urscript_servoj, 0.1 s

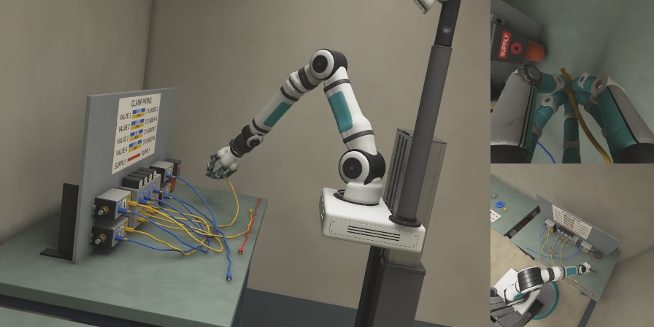R joints 36 26 115 -72 -4 -103, 585 -357 123, 56 -32 -77, -57 52 -63, 5, tips 0 -19 142, 11 -4 146, 6 4 143, -5 4 143, -11 -3 146. Torso joints 702. Base. Camera 285 1620 565, 9 -98 -19, -98 -12 15
servoj([0.6255, 0.4571, 2.0110, -1.2512, -0.0735, -1.7994])
rq_move(247)
set_thumb([0.000, -0.019, 0.142])
set_index([0.011, -0.004, 0.146])
set_middle([0.006, 0.004, 0.143])
set_ring([-0.005, 0.004, 0.143])
set_little([-0.011, -0.003, 0.146])
set_torso([0.702])
set_base([0.000, 0.000, 0.0000])

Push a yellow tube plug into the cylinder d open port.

servoj([0.6428, 0.4591, 2.0633, -1.1197, -0.2581, -2.0698])
rq_move(211)
set_thumb([0.000, 0.004, 0.127])
set_index([-0.030, 0.010, 0.105])
set_middle([-0.017, -0.025, 0.107])
set_ring([0.018, -0.025, 0.107])
set_little([0.030, 0.010, 0.104])
